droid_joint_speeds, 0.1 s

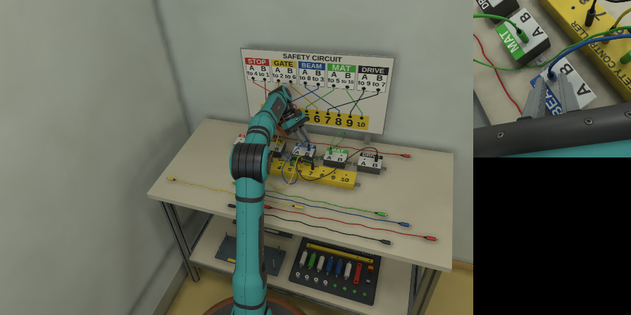R joints -9 22 84 -32 97 -53, 802 0 84, -27 -57 -78, -91 42 0, 20. Base. Camera -440 -353 1150, 66 38 -66, 39 -91 -14

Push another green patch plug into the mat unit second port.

[0.20, -0.23, -0.16, 0.77, -0.31, -0.27, 0.82, 0.000, 0.000, 0.00]
